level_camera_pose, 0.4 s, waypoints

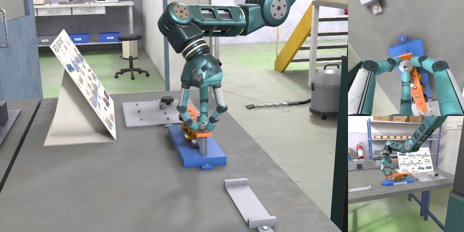R 58 329 1072, 1 100 0, -79 1 62, 22, tips 0 -20 152, 16 9 151, -17 10 152. Camera 429, -1 28 96, 100 2 0
R515582518501600500421501562022t500500500i500500500m500500500

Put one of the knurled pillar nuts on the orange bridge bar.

R514583518501600499454502589007t499511495i491494495m511489493
